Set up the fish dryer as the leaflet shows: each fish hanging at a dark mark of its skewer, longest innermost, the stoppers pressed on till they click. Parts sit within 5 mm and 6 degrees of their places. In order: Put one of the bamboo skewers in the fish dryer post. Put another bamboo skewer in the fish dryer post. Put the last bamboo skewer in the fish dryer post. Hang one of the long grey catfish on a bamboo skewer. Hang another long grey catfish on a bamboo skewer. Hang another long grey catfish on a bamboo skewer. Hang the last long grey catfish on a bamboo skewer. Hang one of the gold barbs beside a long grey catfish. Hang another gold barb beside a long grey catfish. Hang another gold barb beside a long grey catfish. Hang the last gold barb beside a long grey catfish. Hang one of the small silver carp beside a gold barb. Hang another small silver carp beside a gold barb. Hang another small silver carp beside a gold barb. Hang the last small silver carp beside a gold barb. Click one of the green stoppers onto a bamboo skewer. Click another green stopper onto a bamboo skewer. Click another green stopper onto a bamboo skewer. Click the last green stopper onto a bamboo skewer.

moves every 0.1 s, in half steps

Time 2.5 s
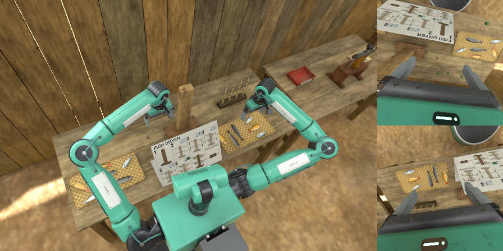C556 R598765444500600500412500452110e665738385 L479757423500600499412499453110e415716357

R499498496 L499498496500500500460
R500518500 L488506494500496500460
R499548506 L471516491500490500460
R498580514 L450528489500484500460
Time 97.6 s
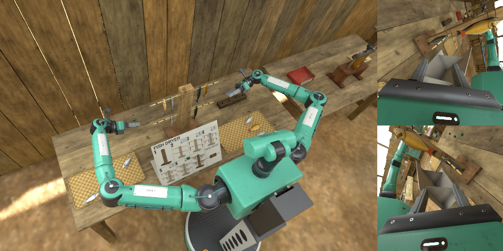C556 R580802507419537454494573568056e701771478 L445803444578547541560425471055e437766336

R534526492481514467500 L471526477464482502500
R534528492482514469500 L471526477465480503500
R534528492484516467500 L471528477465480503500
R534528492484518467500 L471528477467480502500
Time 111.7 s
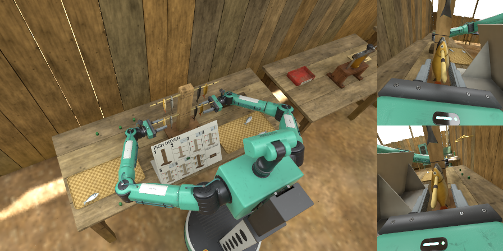C556 R540830499412500453453500588051e670809483 L485831469588501547547505412051e445808353

hold
hold
R514498505 L491498494
R533498515 L470498482
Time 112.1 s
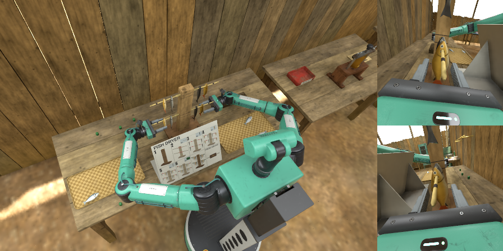C556 R541830500412500453453500588051e671809483 L484831469589501547546505412051e445808353

R558498529 L445498468
R581498540 L423498455
R582500537501500494500e539478496 L427500457495500504500
R563506526503500483500e533466501 L452504471484500509500
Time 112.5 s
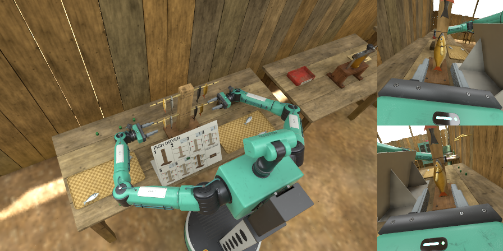C556 R557831508412503453453501588051e679807482 L469831460588503547547503412051e443806347

R548510512506500474500e530458503 L475508483475500516500
R550516503508500470500e533454501 L483512483470498520500
R556516502508502467488 L480514480468496521494
R557518500508502467500 L481516477465496520500
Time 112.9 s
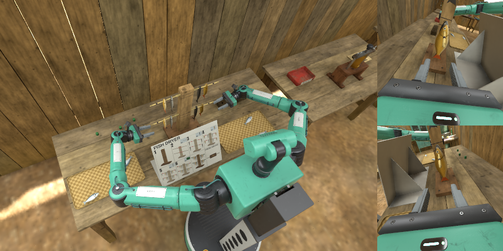C556 R567834509414524454454506589040e687797482 L465834457586525545549490413045e440798344

R559520499508502464500 L480518475467494522500e489456491
R560522498508504464500 L478518474467492522500
R562520497510504466500 L477518472467492522500
R564520496508504467500 L477520472468490524500
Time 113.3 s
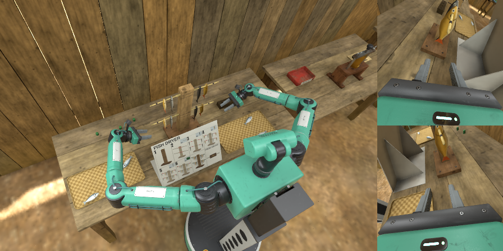C556 R580839509422548459459511590039e695788480 L460838451578548540556477420045e438790341

R564520496510504466500 L477520472469490522500
R564522496510504466500 L476518470469488522500
R554518495509504471500 L478514474474490519500
R536512498504502482500 L485508483485494513500
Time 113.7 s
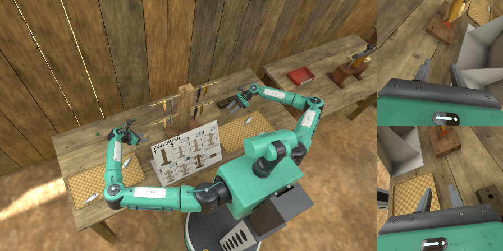C556 R592843509433566465465514593039e702782477 L455842446567566534565471430045e437784338

R519506499488514484500e500482503 L494504492476480498500
R506500498463538477500e495480506 L498502497453452480500e499484508
R500496497446556470500 L500500497434432467500
R500496497442562468500 L502496499427424461500
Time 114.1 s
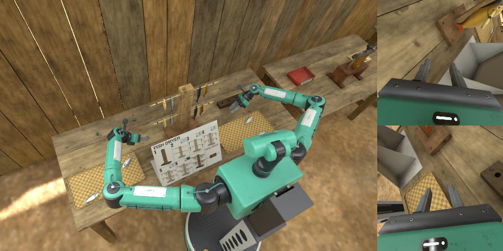C556 R593843509435568465496543590039e702778477 L454843446565568533576442471045e437781339

R502500499442562468500 L503498498427424461500
R500498500440562469500 L502498499427424461500
R500498497439564468500 L502498499427424461500
R500498497439564468500 L502496499426422463500
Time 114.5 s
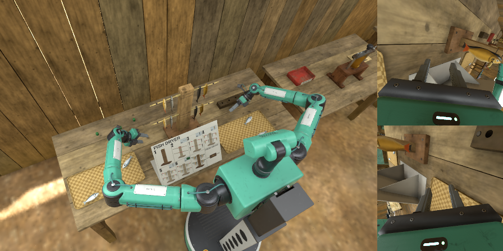C556 R593843509435568465544570555039e701775477 L455843446565568534552427545045e437778340

R500498497440562469500e490480507 L502496499426422463500e499476513
R502498499440562469500 L502498499427424461500
R502498499440562469500 L500498500427424461500
R502500499440562469500 L500500497427424461500
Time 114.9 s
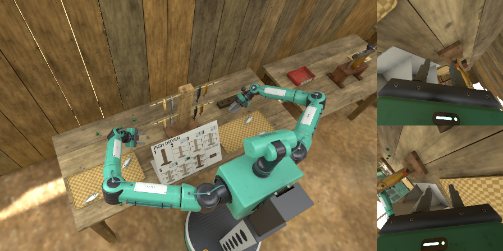C556 R593844509435567465573569497039e700771478 L455843446565568534496459591045e437774341

R499498498440562469500 L502498499427422461500
R500498497439564468500e486474508 L502498499426422463500e503476515
R512502499455552469500 L493502490437436474500
R530508500483528470500 L482510476458462496500
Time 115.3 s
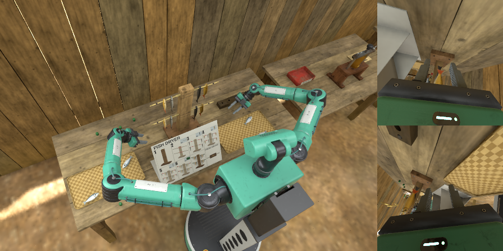C556 R594844509437570466574541447039e699766479 L453843445563570533447508584045e437769342

R546516499503512470500e511486492 L473518463471480514500
R556518499512506469500e516492488 L465520456474484522500
R560522498511506467500e518498487 L461522454473484524500e500486483
R559522499512506466500e516500488 L460522455474484526500e498498484
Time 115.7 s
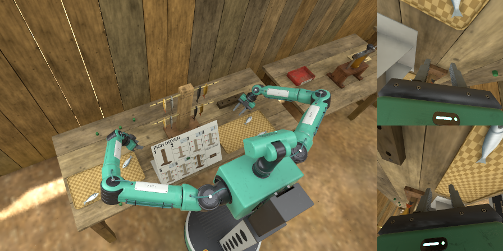C556 R606848509453584475579528445039e703764476 L446848436548584525435515575045e437765338

R559522499512508466500e516500488 L460522455476482528500e498498484
R558520498512508466500e511500492 L461522454476482528500e500500483
R559518499514508468500e513506491 L461520454476482528500e499502486
R559518499515508467500e511510492 L460520455477480529500e499506488
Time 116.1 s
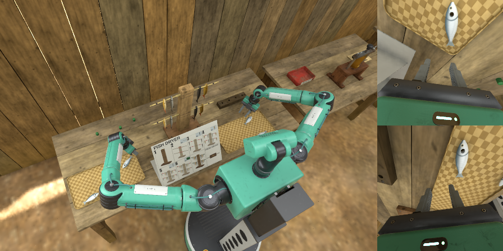C556 R616852509470594484581516443039e707765473 L439852428530594516425514565045e437765334

R559520496515508467500e510512493 L461520454480480530500e499508488
R558518498515508467500e505506496 L460520455480480530500
R553516498513508471500e502502499 L463518456483480527500
R547512500513508473500e502504499 L467514462486484525500e499506496
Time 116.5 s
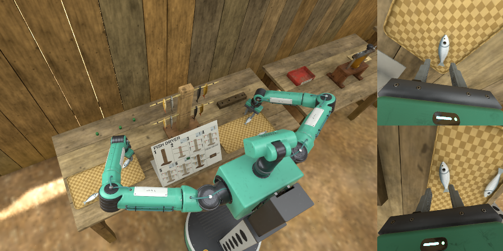C556 R629857509494600497579503439039e709766471 L430857418506600503414504550045e437765331

R534508500510506483500e502508499 L479510471490488517500e499514496
R516502498506502491500 L489504485494494509500e500508503
R504500499 Le500502503
hold
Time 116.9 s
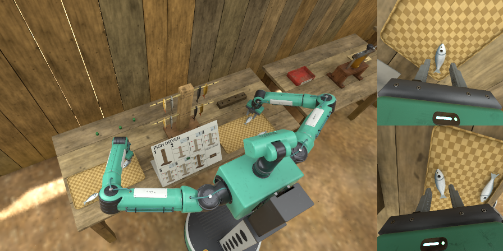C556 R632858509500600501578500438039e710767471 L428858415500600500412500547045e437767330

hold
hold
R500522497498500501500 L503522500499500498500
R500544497 L503544500499498498500
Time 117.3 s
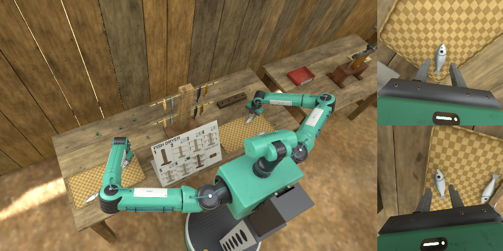C556 R632859509500600500578500438039e709767471 L428860415501600500412501547045e437767330

R500552497 L501552502
R499542498 L500542500
R500526497 L500526497
R503512498 L500510497
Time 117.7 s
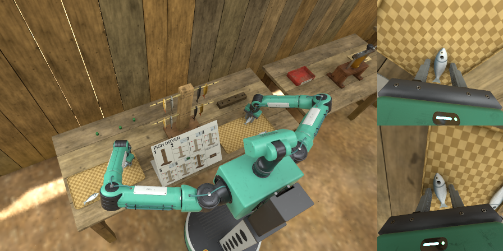C556 R632868509500600500578500438039e707770474 L428869415501600499411501546045e437770334

R503502498 L502502499
hold
hold
R500498500498500501484 L502498499500500500478
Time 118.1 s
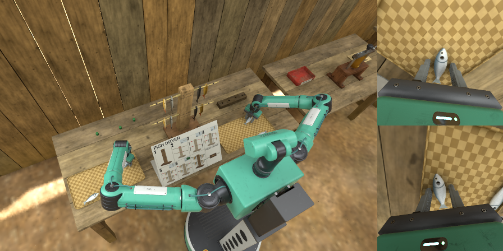C556 R632869509500600500578500438036e707770473 L428869415501600499411501546045e437771334

hold
R500498497500500500500
hold
hold
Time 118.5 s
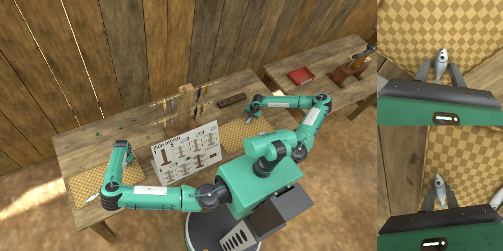C556 R632869509500600499578500438026e707770474 L428869415501600499411501546043e437771334

hold
hold
hold
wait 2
R502482499 L500480497
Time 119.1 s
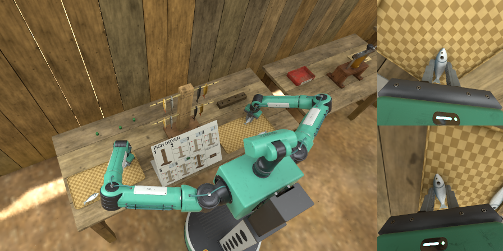C556 R632869509499600499578500438026e707770473 L428869415501600499411501546025e437771334

R502466499 L500464497
R502456499 L502454499
R499456498498500501500 L502456499502502499500
R492456499495498511500 L506456505506508491500
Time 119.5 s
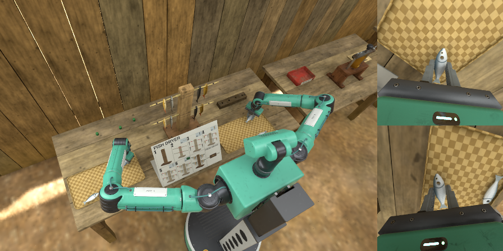C556 R632862509499600499578500438026e709768472 L428863415501600499411501546025e437769331

R483456497490496520500 L511456509510514480500
R475454496487494527500 L518450514516518474500
R468450496485492531500 L520444517519520471500e502492489
R463446497485492531500e504494495 L524444522522520472500
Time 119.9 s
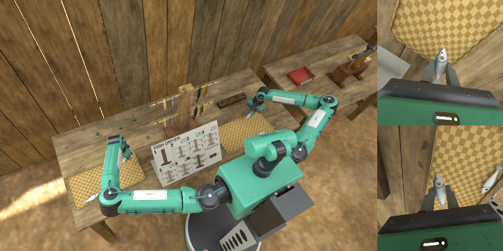C556 R627852508482598490580508440026e713768468 L431852418518598508419510557025e437768327

R459444498486492532500 L525442524522520472500
R454442499486492532500 L528442524522520472500
R453446497486492532500 L529440526523520473500
R453446497486492532500 L529442526526520474500
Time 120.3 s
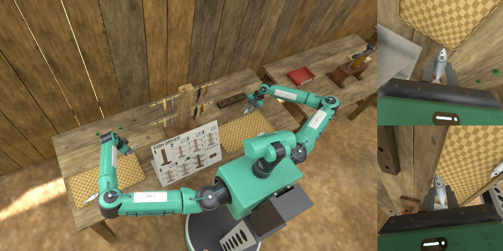C556 R618840508462590479580521444026e713768468 L436840424539590519430515570025e437768325

R452444498486494532500 L529440526527520476500
R452440498489494533500 L530438528527518476500
R452442498491494531500 L529440526527516476500e498500511
R464456499492496526500 L521454519521512482500
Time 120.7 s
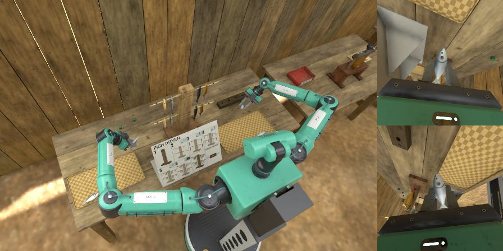C556 R607829508444577470576534445026e712768470 L442828430557577529443512581025e437769326

R477472499499492518500 L514470512519512491500
R490488497519472519500 L508488504533536508500
R498494497540448525500 L503492500555562524500
R502498499554436530500 L500498497565576534500
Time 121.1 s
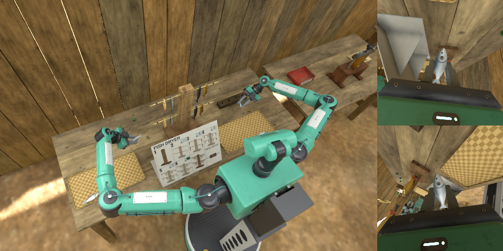C556 R604825508439572466579551466026e711769470 L444824432562571532466488593025e437770326

R502498499557434530500 L502498499569578536500
R502498499557434530500 L502500499569578536500
R503500498557434530500 L500500497569580536500e499506506
R502498499557434530500 L500498497569580536500
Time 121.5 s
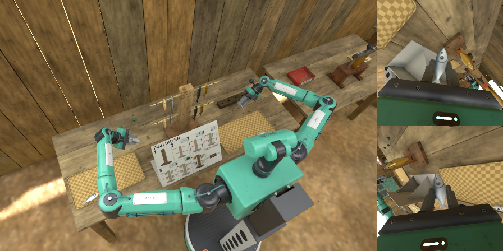C556 R604825508439572466567569527026e711771470 L444824432562572532526443578025e437773326

R502498499557434530500 L502496499569580536500
R502498499557434530500 L502498499569580536500
R502500499556434529500 L502498499568578535500
R500500497556434529500 L502500499568578535500
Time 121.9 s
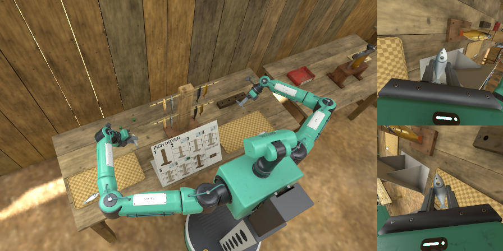C556 R604825508439572467533561572026e712774470 L444824432562572532568431525025e437775326

R500498497557434530500e497504502 L500500497569578536500
R502498499557434530500 L502498499569580536500
R499494498554438530500 L503494500566576533500
R484478499531458529500 L510478507551552515500
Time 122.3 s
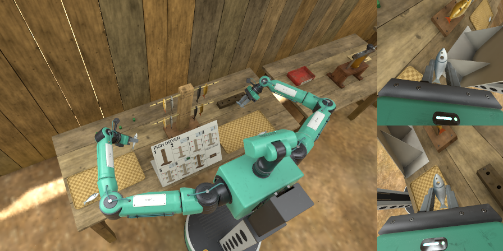C556 R604825508439572467476523594026e712775470 L444824432562572532574461445025e437778325

R469460498507480527500 L518460514534526495500e498498511
R454442499494492529500e480502517 L524444522529512482500
R449434498492494533500 L526434526531510478500
R446428500492494536500 L529432526531512478500
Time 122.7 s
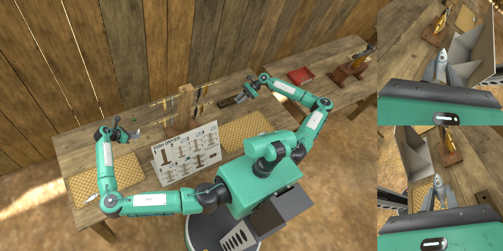C556 R596815508429558461463515592026e709776472 L448813437572558539562471427025e437778326

R447430499492496536500 L529432526531512478500
R447428499492496536500 L530430528532510476500
R448428501493496538500 L529430526534508475500
R447428499493496538500 L526430526535506477500
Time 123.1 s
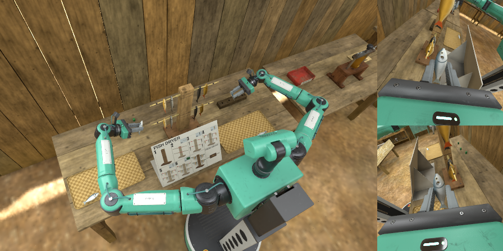C556 R584800508418536456456510589026e704779476 L454799443583535544552480417025e437780330

R448428501493498538500 L525430524533504478500
R450428499492498536500 L526430526533504478500
R453430500493500535500e463518520 L525432524533504478500
R458440501494500532500e464516519 L520442520529502482500
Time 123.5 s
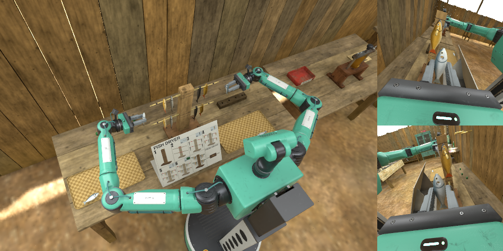C556 R574786509412512453453504588026e697783479 L458785448588511547547493412025e437783333

R470452500496500525500 L516454515522500486500
R484474499498500514500 L510476507514500492500
hold
hold
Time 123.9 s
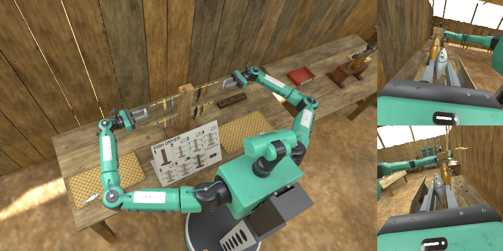C556 R569779509412501453453500588026e694784481 L460780451588500547547500412025e437785335

hold
R484500512 L504498519
R465502520502500499500 L508500539
R462502513 L516500538
